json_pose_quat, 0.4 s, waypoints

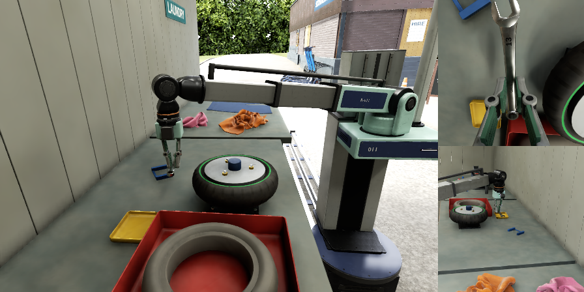R 454 -782 110, 0 0 -100, -13 99 0, 12. Base. Camera 1134 -547 429, -93 -13 -36, -12 99 -3
{"arm": {"position": [0.454, -0.782, 0.110], "rotation": [0.001, -0.066, 0.998, 0.001], "gripper": 0.012}, "base": [0.000, 0.000, 0.000]}

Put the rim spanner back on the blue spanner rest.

{"arm": {"position": [0.350, -0.853, 0.077], "rotation": [-0.001, -0.249, 0.969, -0.001], "gripper": 0.000}}
